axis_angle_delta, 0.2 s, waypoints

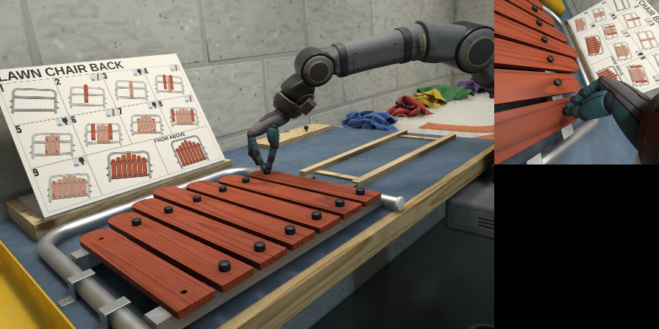R 408 511 62, 1 0 -100, 81 58 1, 0, tips 13 33 105, 20 43 106, 5 43 105. Base. Camera -163 1063 289, 72 -64 -27, -68 -73 -10

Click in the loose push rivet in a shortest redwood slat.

position: 0.0 0.0 -1.2; rotation: -0.69 0.72 0.05 0.4; gripper: 0.0; thumb: 0.0 0.9 -0.4; index: -0.1 -0.4 -0.2; middle: 0.0 -0.5 -0.2
base: 0.0 0.0 0.0
